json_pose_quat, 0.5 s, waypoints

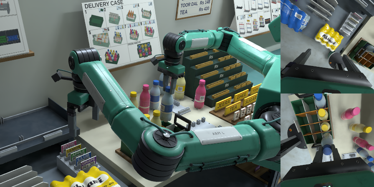R 535 -100 245, 0 0 -100, 94 -34 0, 29. L 601 421 308, 0 0 -100, 0 -100 0, 110. Base. Camera 30 1241 901, 39 -81 -43, -89 -46 7
{"right": {"position": [0.535, -0.100, 0.245], "rotation": [0.000, -0.819, -0.573, 0.000], "gripper": 0.029}, "left": {"position": [0.601, 0.421, 0.308], "rotation": [0.002, 1.000, 0.000, -0.002], "gripper": 0.110}, "base": [0.000, 0.000, 0.000]}

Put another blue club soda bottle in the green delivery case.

{"right": {"position": [0.534, -0.099, 0.205], "gripper": 0.000}}
